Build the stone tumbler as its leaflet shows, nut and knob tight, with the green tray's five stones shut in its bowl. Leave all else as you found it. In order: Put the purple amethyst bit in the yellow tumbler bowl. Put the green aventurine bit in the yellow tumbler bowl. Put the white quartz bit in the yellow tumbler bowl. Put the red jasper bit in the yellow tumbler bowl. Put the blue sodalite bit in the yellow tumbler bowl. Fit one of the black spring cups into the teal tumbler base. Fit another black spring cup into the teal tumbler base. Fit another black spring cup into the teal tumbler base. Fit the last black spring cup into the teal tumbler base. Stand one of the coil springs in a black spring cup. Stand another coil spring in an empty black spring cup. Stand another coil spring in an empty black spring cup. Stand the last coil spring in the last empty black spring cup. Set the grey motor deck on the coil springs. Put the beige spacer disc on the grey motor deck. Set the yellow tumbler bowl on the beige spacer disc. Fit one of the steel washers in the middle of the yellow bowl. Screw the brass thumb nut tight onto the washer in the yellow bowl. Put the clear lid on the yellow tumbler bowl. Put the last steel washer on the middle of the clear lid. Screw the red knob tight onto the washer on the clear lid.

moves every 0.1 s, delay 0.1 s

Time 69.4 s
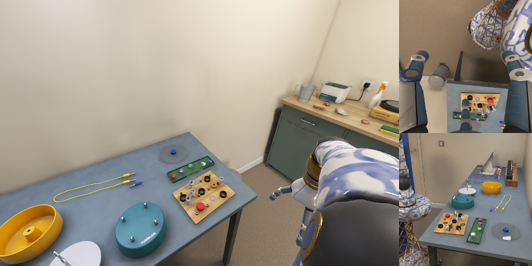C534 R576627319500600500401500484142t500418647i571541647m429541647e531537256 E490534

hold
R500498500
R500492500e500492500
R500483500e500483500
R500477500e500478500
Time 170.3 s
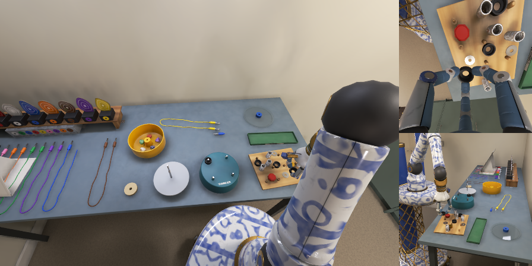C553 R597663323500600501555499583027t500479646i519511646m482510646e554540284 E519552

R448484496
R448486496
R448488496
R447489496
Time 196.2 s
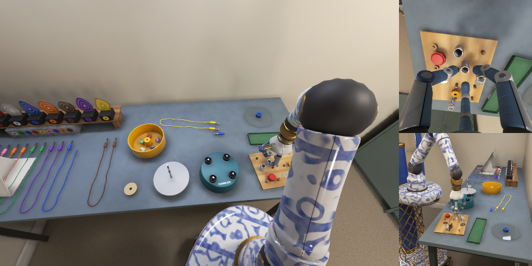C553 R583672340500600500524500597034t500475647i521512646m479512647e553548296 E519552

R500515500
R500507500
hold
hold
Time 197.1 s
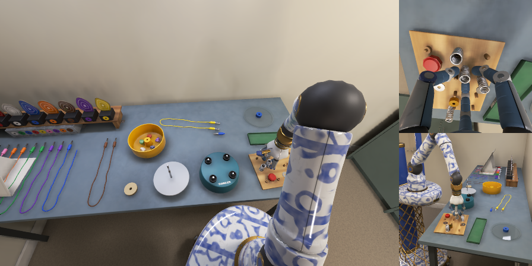C553 R583677340500600500524500597026t500480647i518510647m482510647e554550299 E519552

Rt500505500i496498500m504497500
Rt500505500i496498500m504497500
Rt500500499i498499500m501500500
Rt500503498i496497497m505497497
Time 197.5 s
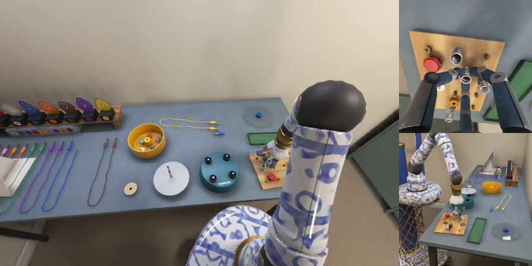C553 R583677340500600500524500597019t500484647i515509647m485509647e554550299 E519552

Rt500506497i492495495m509495495
Rt500508497i490494495m510494495
Ri491496496
hold
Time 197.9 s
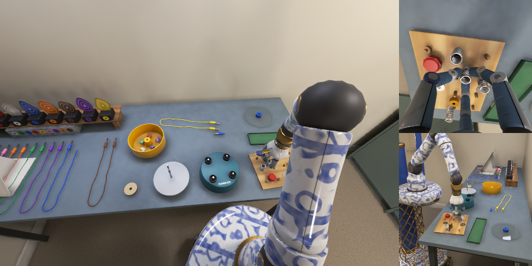C553 R583677340500600500524500597017t500484646i515508646m486508646e554550299 E519552

hold
R500490500
R499479500
R494468499
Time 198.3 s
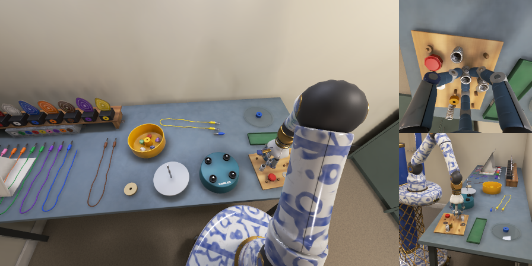C553 R583673340500600500524500597017t500484646i514508646m485508647e553548296 E519552

R486462499
R474462499
R462466499
R455472499
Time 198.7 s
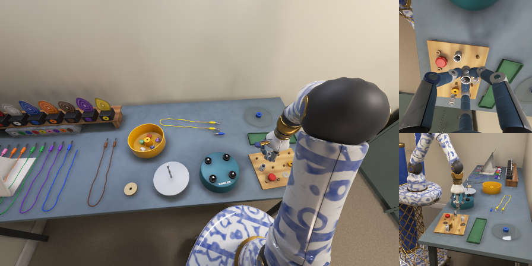C553 R572658340500600501524499597017t500484646i514508646m485508647e547540285 E519552

R451477499
R449482498
R447485498
R446488499
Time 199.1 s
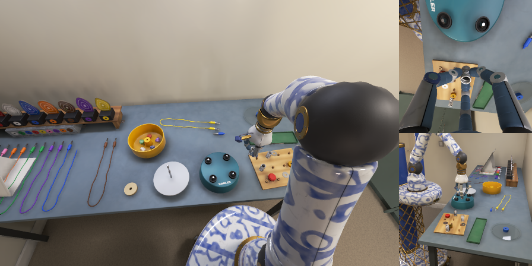C553 R551649340500600501524499597017t500484646i514508646m485508647e540536276 E519552

R447491499
R447493499
R446494499e482501497
R446497499
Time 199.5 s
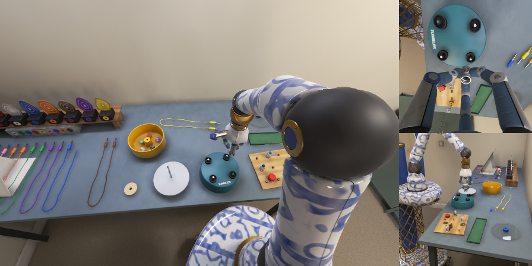C553 R528646340500600501524499597017t500484646i514508646m485508647e533535274 E519552

R450500499
R463504499
R476505499
R488504499m509493495
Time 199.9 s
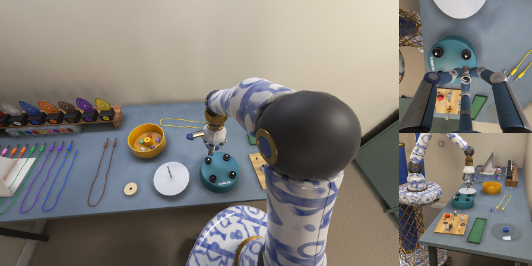C553 R512647339500600500524499597017t500484646i514508646m486508647e527537275 E519552

R496502500
hold
hold
hold
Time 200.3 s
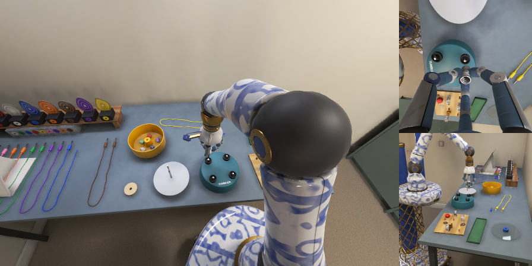C553 R511648340500600501524500597017t500484646i514508646m485508646e527537275 E519552

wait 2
R499507499
R499515499
R499523500
R500526500
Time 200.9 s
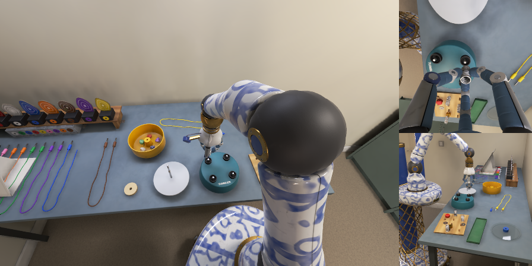C553 R510652339500600500524500597017t500484646i514508646m485508646e525539278 E519552

R500522500
R500516500
R500513500
R500511500t500505497i494496497m508496496
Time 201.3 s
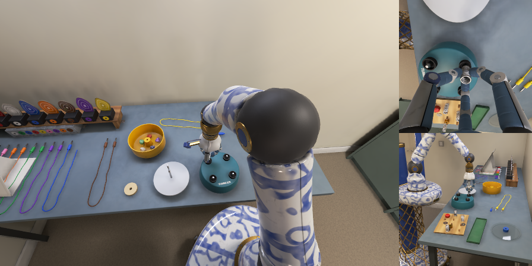C553 R510661339500600500524500597017t500484646i514508646m485508646e523541282 E519552

R500507500t500502499i498499499m503499499
Rt500499500i501500500m499500500
Rt500499500i501501500m499501500
Rt500498500i501501500m498501500
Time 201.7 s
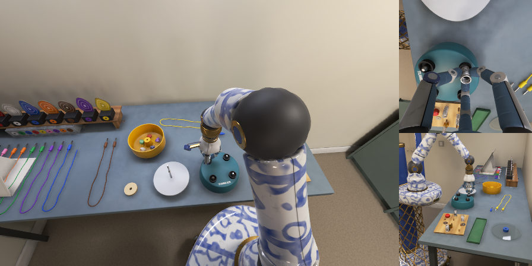C553 R510663339500600500524500597019t500483646i515509646m484508647e523542283 E519552

Rt500498500i502502500m498501500
Rt500494500i505503500m495503500
Rt500494500m495503500
Rt500495500i504502500
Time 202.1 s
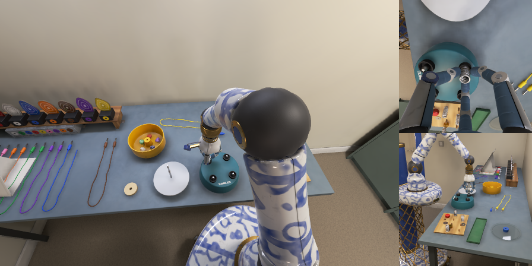C553 R510663339500600501524499597027t500479647i518511646m481510647e523542283 E519552

hold
hold
hold
R500490500
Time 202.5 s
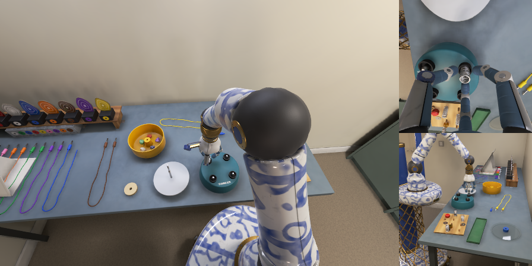C553 R510663339500600501524499597033t500476647i521512646m478512647e523542283 E519552

R502481500
R512477501
R524479504
R538486507499500500500
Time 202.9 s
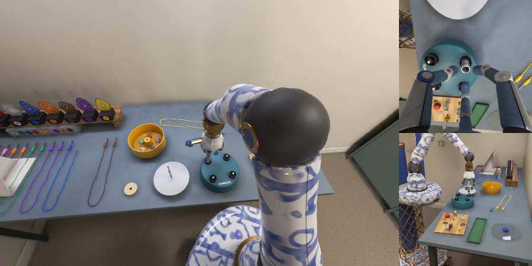C553 R515655340500600501524499597033t500475647i521512646m478512647e527539279 E519552

R549494508
R553500509
R554502509
R554504509
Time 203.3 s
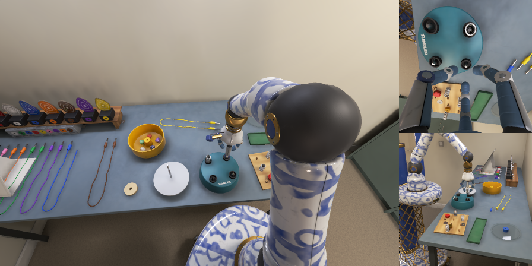C553 R536654344499600500524500597033t500476647i521512646m478512647e535538281 E519552

R553505509
R553506509
R553506509
R553507509
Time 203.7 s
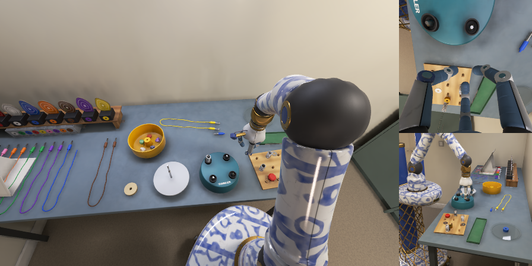C553 R559656347499600499524501597033t500476647i521512646m478512647e543541287 E519552

R552508509
R551510509e518513517
R548511508501500500500e518514517
R536511506e516512513
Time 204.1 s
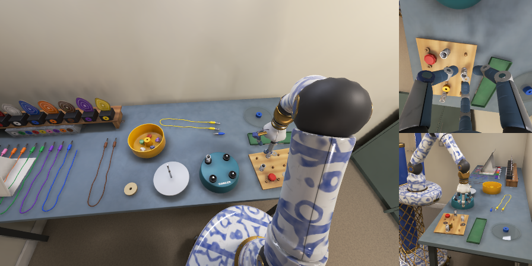C553 R581660351499600499523501597033t500476647i521512646m478512647e551546295 E519552

R523510504
R510506502
hold
hold
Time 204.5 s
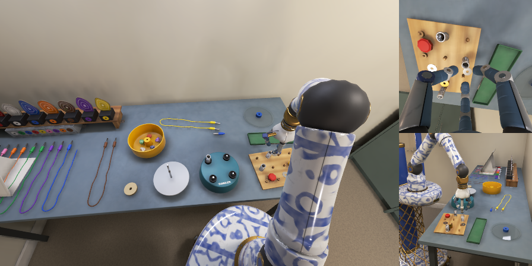C553 R587663352499600500523500597033t500476647i521512646m478512647e554549297 E519552

hold
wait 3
R500510500
R499521500
R499527500
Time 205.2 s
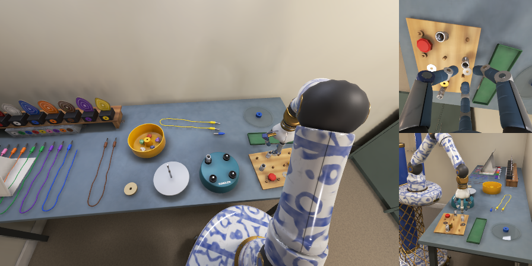C553 R587666352500600500523500597033t500476647i521512646m478512647e555551299 E519552

R499527500
R500522500
R500515500
R500507500
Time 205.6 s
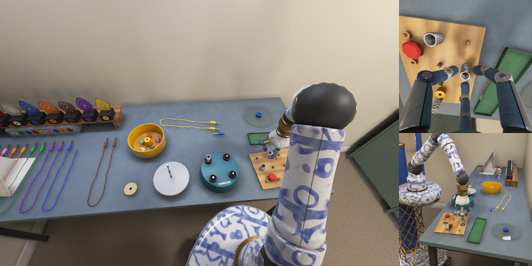C553 R587676352500600500524500597033t500476647i521512646m478512647e556555304 E519552

hold
hold
Rt500503500i498499500m503499500
Rt500505500i496498500m505498500
hold
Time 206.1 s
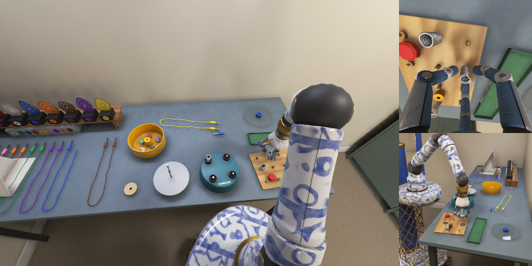C553 R587677352500600500523500597031t500477647i521512646m479512647e557555304 E519552

Rt500505500i496498500m505497500
Rt500505500i496498500m505497500
Rt500505500i496498500m505497500
Rt500505500i496497500m505497500
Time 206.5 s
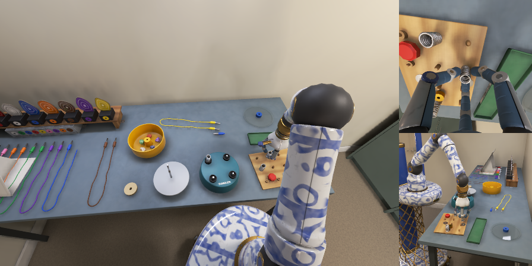C553 R587677352500600500523500597020t500483647i516510647m485509647e557555304 E519552

Rt500501499i499499499m503498498
Rt500504498i494497497m507496496
Rt500508496i490494495m510494494
Ri490495495
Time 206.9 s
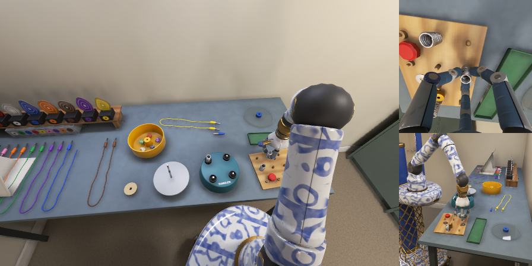C553 R587677352500600500523500597018t500484647i515509647m486508647e557555304 E519552

hold
hold
R500489500
R498478499
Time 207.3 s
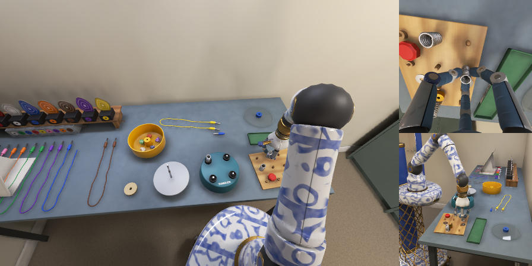C553 R587677352500600500523500597016t500484647i515509646m486508647e556554303 E519552

R490468495
R481463490
R469464484
R459470480
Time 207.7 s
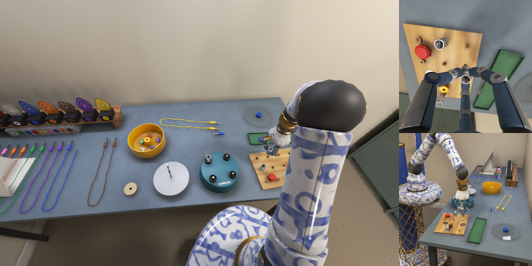C553 R581663349500600501524500597016t500484647i515509646m486508647e551545293 E519552

R453476477
R452481477
R450483476499500500500
R449485476
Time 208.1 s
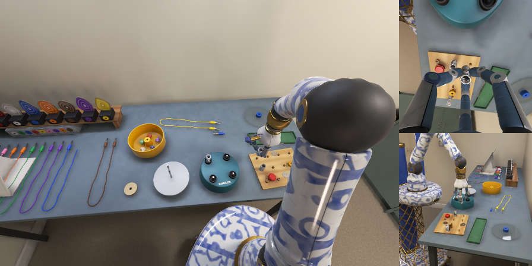C553 R561653340500600501524499597016t500484647i515509646m486508647e543536278 E519552

R449487475
R450489475
R450491476
R449493476499500500500
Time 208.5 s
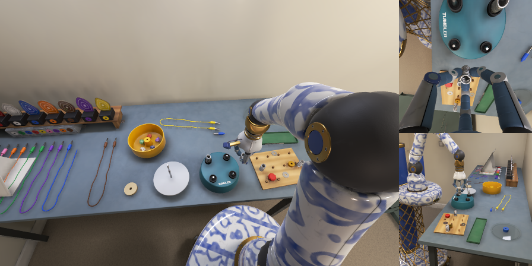C553 R540648330500600501524499597016t500484647i515509646m486508647e539532266 E519552

R449495475
R452497476
R464501483
R476504489
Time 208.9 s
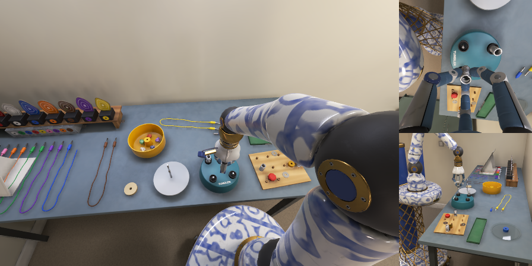C553 R519646320501600500523500597016t500484647i515509646m486508647e537531260 E519552

R488504495
hold
hold
hold
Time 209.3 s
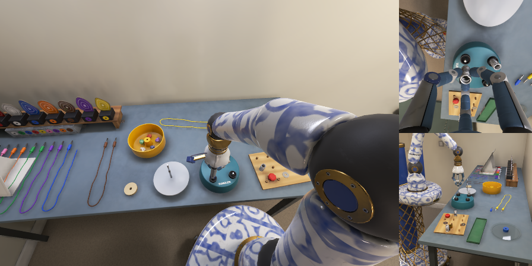C553 R515648318500600500524500597016t500484647i515509646m486508647e536531260 E519552

hold
hold
hold
R500507499
R500516499
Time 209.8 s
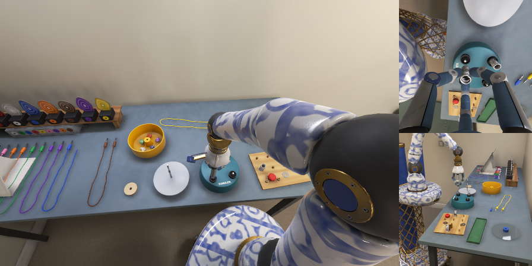C553 R515648318500600500524500597016t500484647i515509646m486508647e536531261 E519552

R500523500i492494495m510496495
R500525500
R500522499
R500517500e490504511
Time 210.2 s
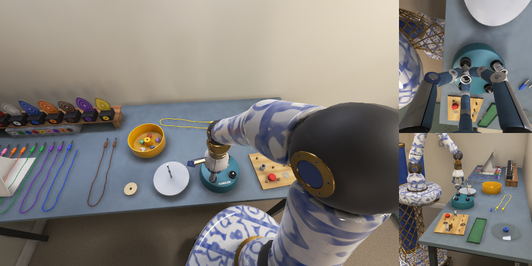C553 R515658317500600500524500597016t500484647i515508646m487508646e532533268 E519552

R500513500
R500511500t500506497i493497497m506496497
R500506500t500502499i497499499m502499499
R500502500t500499500i501500500m499500500
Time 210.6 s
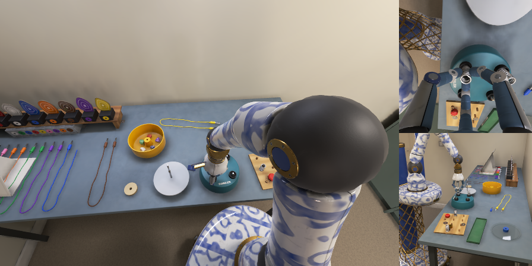C553 R515663317500600500524500597017t500484646i515508646m487508646e529535271 E519552

Rt500498500i501500500m499501500
Rt500498500i502500500m499501500
Rt500498500i502501500m498501500
Rt500494500i505503500m495503500
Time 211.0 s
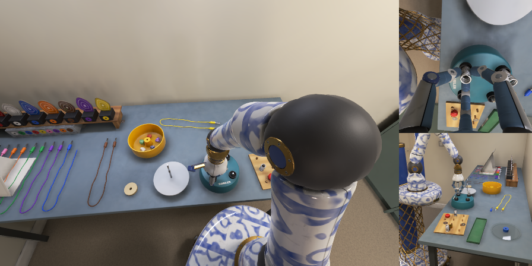C553 R515663317500600500524500597021t500482647i517509646m485509647e529535271 E519552

Rt500493500i505504500m494503500
Ri503503500
hold
hold
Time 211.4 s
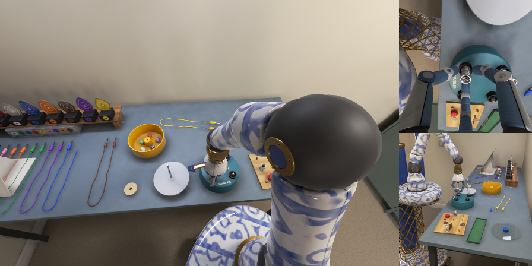C553 R515663317500600500524500597033t500475647i522512646m479512647e529535271 E519552

Rm499500500
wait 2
R500491500
R502481500
R509476502
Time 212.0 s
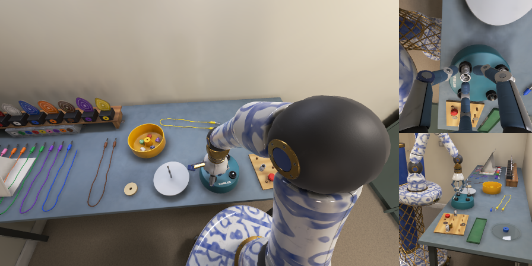C553 R515659317500600500524500597034t500475647i522512646m479512647e531534268 E519552

R519477505
R533485510
R544494513
R549501515
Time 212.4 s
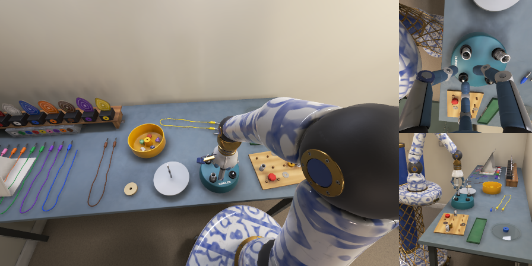C553 R528653321500600500524500597034t500475647i522512646m478512647e537532265 E519552

R549504515
R549506514
R550507515
R549509515
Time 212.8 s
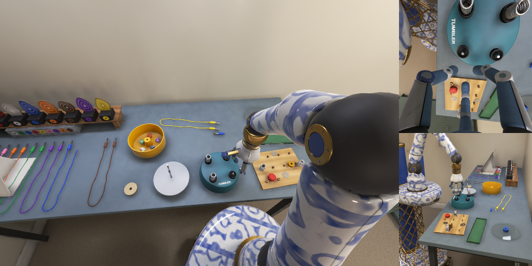C553 R549655327500600499523501597034t500475647i522512646m478512647e541534272 E519552

R548511514501500500500
R548512514
R544512513
R532512510
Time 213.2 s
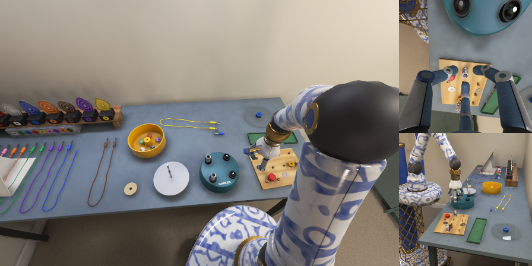C553 R568660333499600500523500597034t500475647i522512646m478512647e547538282 E519552

R520510506
R509506503
R503502501
hold
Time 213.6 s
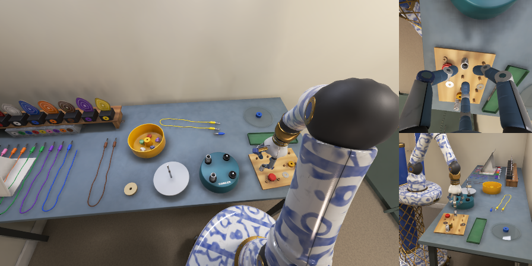C553 R574663335500600500523500597034t500475647i521512646m478512647e549540286 E519552

hold
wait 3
R501510499
R501521499
R501527500
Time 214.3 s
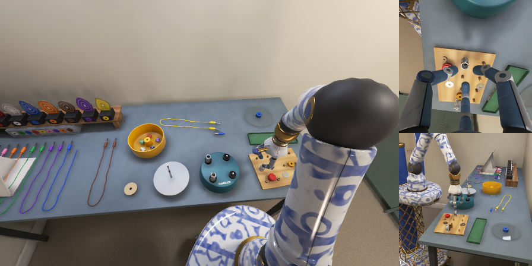C553 R574666334500600500523500597034t500475647i521512646m478512647e550542288 E519552

R500526501
R500521500
R499514500
R500507500
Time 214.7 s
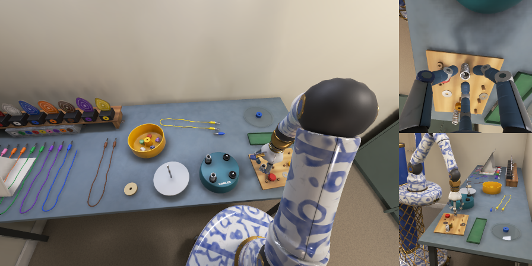C553 R574676334500600500523500597034t500475647i521512646m478512647e552546294 E519552

hold
R500500500
Rt500503500i498499500m503498500
Rt500505500i496498500m505497500
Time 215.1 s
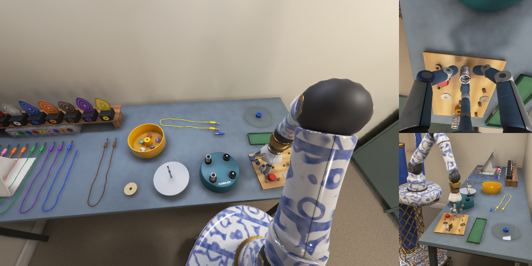C553 R574677334500600500523500597033t500475647i521512646m479512647e552546295 E519552

Rt500505500
Rt500505500i496498500m505497500
Rt500505500i496498500m505497500
Rt500505500i496498500m505497500
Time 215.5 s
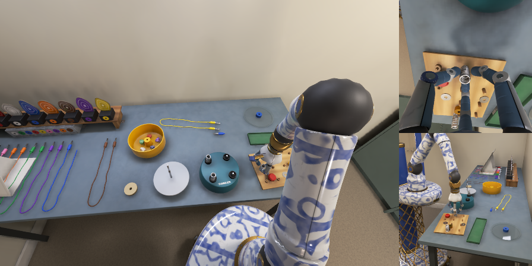C553 R574677334500600500523500597022t500482647i517510646m484509647e552546295 E519552

Rt500505500i496498500m505497500
Rt500500499i496497500m500500499
Rt500503498i497498498m505497497
Rt500507497i493496496m509494495
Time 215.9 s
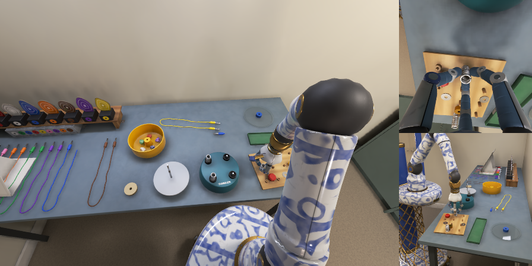C553 R574677334500600500523500597019t500482647i515508647m485509647e552546295 E519552

Ri494497496
Rm508495496
hold
hold
R500491500
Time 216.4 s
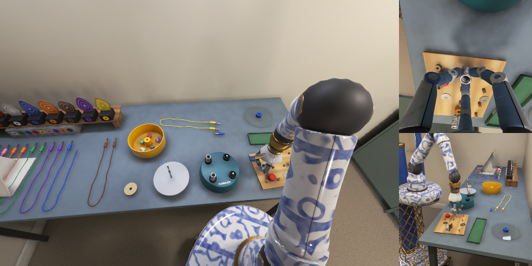C553 R574677334500600500523500597017t500484647i514509646m486508647e552546295 E519552

R500481500
R496471500
R490465501
R479463504t500507497i493496497m508493496
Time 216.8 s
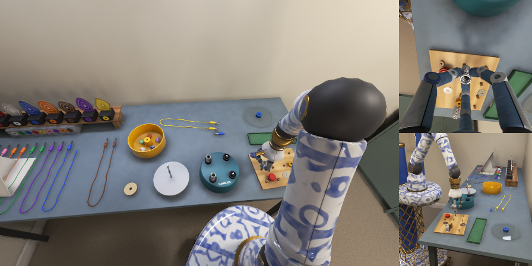C553 R572666335500600500523500597017t500484647i514509646m486508647e549541287 E519552

R469465506t500508496m509493495
R461469508i491495496m510492494
R457475509
R456480509e482496490
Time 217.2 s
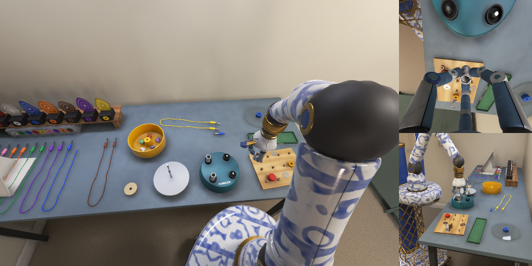C553 R557653338500600501523499597016t500484647i514508646m486508647e542536278 E519552

R454484509
R453488509t500507497i494496497m509494496
R456491509t500506498i495497498m507494497
R468496507t500506497m508494496
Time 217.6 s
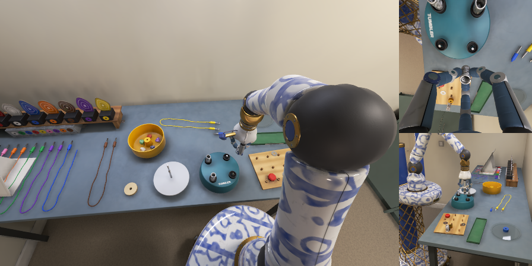C553 R538648342500600500524500597017t500484647i514508646m486508647e536536276 E519552

R479500505500500500500m508494496
R490501502
R496501500
hold
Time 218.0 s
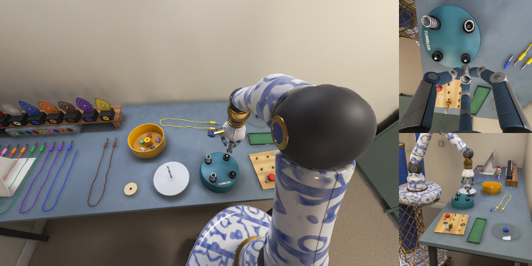C553 R532648343500600500524500597017t500484646i514509646m486508647e534537277 E519552

R500500500
hold
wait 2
R500507500
R500516500
